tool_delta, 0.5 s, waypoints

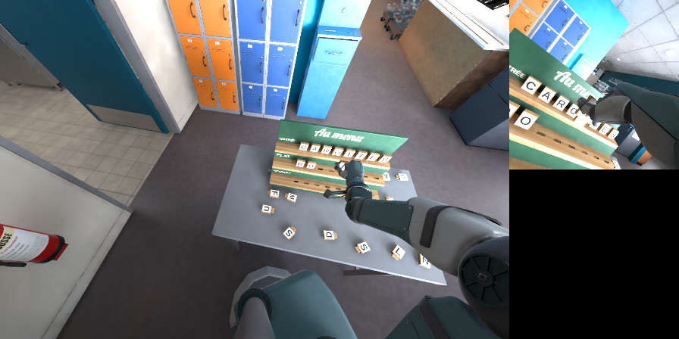R 360 577 362, 14 83 55, 36 -56 75, 0, tips 53 60 110, 20 42 64, 4 51 120. Base. Head 70 58. Camera 828, 0 84 54, 100 0 0

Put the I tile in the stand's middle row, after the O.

R499500500500500500500t494504499i500500500m500498499 B434500493 E499500
